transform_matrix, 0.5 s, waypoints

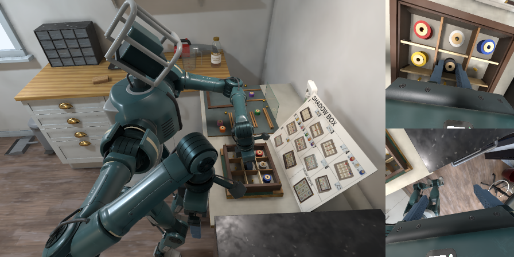R 298 -380 309, 0 1 -100, 0 -100 -1, 110. L 447 -11 55, 20 4 -98, 20 -98 0, 29. Base. Camera 355 -660 834, -16 73 -67, 98 17 -5
right matrix: 1.000 0.002 0.001 0.298 0.002 -1.000 0.006 -0.380 0.001 -0.006 -1.000 0.309; gripper: 0.110
left matrix: 0.958 0.200 0.204 0.447 0.195 -0.980 0.043 -0.011 0.209 -0.001 -0.978 0.055; gripper: 0.029
base: 0.000 0.000 0.000

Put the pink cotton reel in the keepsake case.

right matrix: 1.000 0.002 0.001 0.299 0.002 -1.000 0.006 -0.380 0.001 -0.006 -1.000 0.309
left matrix: 0.958 0.200 0.204 0.447 0.195 -0.980 0.043 -0.011 0.208 -0.001 -0.978 0.056; gripper: 0.044
